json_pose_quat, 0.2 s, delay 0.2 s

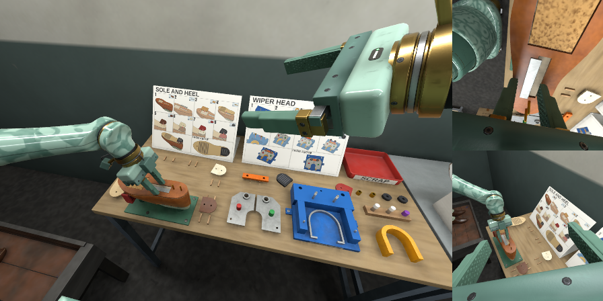R 373 -5 1317, 48 79 -39, 88 -40 26, 110. L 419 293 949, -1 -34 -94, 100 -3 0, 29. Base. Head 11 44. Camera 131 16 1427, 71 14 -69, 19 -98 0
{"right": {"position": [0.373, -0.005, 1.317], "rotation": [0.198, -0.660, -0.510, -0.514], "gripper": 0.110}, "left": {"position": [0.419, 0.293, 0.949], "rotation": [0.122, 0.707, 0.685, -0.126], "gripper": 0.029}, "base": [0.000, 0.000, 0.000], "head": [0.192, 0.762]}

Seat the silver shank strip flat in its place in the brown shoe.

{"left": {"position": [0.419, 0.292, 0.945], "rotation": [0.125, 0.708, 0.684, -0.125]}}
